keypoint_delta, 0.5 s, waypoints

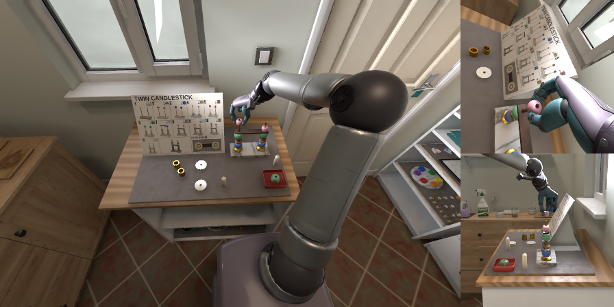R 42 525 597, 0 100 0, -84 0 54, 23, tips 15 27 124, 24 65 125, 7 65 126, -11 43 56, -22 42 51. Base. Head -4 52. Camera 753, 0 78 62, 100 0 0

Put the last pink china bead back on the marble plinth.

R500535500488500508513500492t502527491i498487495m499487494r500500500l501500500 B500500500
